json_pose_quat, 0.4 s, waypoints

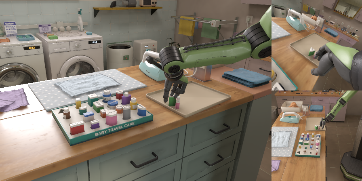R 307 -509 87, 12 -20 -97, -77 -64 3, 40, tips 15 19 125, 24 74 125, 7 75 125, -10 40 66. Base. Camera 593 297 467, -17 -91 -39, -98 17 2
{"arm": {"position": [0.307, -0.509, 0.087], "rotation": [0.064, 0.900, -0.421, 0.095], "gripper": 0.040, "thumb": [0.015, 0.019, 0.125], "index": [0.024, 0.074, 0.125], "middle": [0.007, 0.075, 0.125], "ring": [-0.010, 0.040, 0.066]}, "base": [0.000, 0.000, 0.000]}

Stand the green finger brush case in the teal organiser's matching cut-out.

{"arm": {"position": [0.308, -0.509, 0.086], "rotation": [0.064, 0.900, -0.421, 0.094], "gripper": 0.041, "ring": [-0.010, 0.040, 0.065]}, "base": [0.067, -0.005, -0.165]}
